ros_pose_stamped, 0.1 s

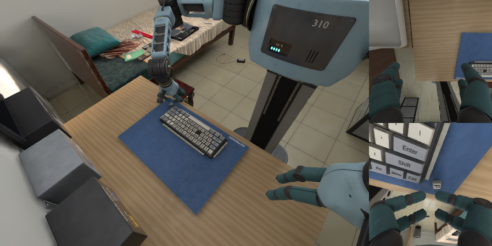R 320 -369 40, -25 -8 -96, 34 -94 -1, 14, tips 19 -15 109, 19 15 109, -19 15 109, -19 -15 109. L 523 211 297, 0 0 -100, 0 -100 0, 112, tips 19 66 131, 19 -66 131, -19 -66 131, -19 66 131. Base. Camera 682 110 606, -40 -47 -79, -68 73 -9
right_pose: {position: {x: 0.3197, y: -0.3694, z: 0.0404}, orientation: {x: 0.976, y: 0.173, z: -0.132, w: 0.020}}
right_gripper: {position: 0.0137}
right_thumb: {thumb_x: 0.0185, thumb_y: -0.0147, thumb_z: 0.1092}
right_index: {index_x: 0.0186, index_y: 0.0152, index_z: 0.1090}
right_middle: {middle_x: -0.0186, middle_y: 0.0152, middle_z: 0.1091}
right_ring: {ring_x: -0.0186, ring_y: -0.0149, ring_z: 0.1092}
left_pose: {position: {x: 0.5231, y: 0.2107, z: 0.2966}, orientation: {x: -1.000, y: 0.000, z: 0.001, w: 0.000}}
left_gripper: {position: 0.1117}
left_thumb: {thumb_x: 0.0186, thumb_y: 0.0661, thumb_z: 0.1310}
left_index: {index_x: 0.0186, index_y: -0.0661, index_z: 0.1310}
left_middle: {middle_x: -0.0186, middle_y: -0.0661, middle_z: 0.1310}
left_ring: {ring_x: -0.0186, ring_y: 0.0661, ring_z: 0.1310}
base: {forward: 0.0000, left: 0.0000, turn_left: 0.000}

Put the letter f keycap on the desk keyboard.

right_pose: {position: {x: 0.3165, y: -0.3855, z: 0.0306}, orientation: {x: 0.974, y: 0.187, z: -0.128, w: 0.022}}
right_thumb: {thumb_x: 0.0185, thumb_y: -0.0146, thumb_z: 0.1094}
right_index: {index_x: 0.0186, index_y: 0.0149, index_z: 0.1092}
right_middle: {middle_x: -0.0186, middle_y: 0.0148, middle_z: 0.1091}
right_ring: {ring_x: -0.0186, ring_y: -0.0150, ring_z: 0.1091}
left_pose: {position: {x: 0.5233, y: 0.2109, z: 0.2963}, orientation: {x: -1.000, y: 0.000, z: 0.002, w: 0.000}}
base: {forward: 0.0000, left: -0.0001, turn_left: 0.000}
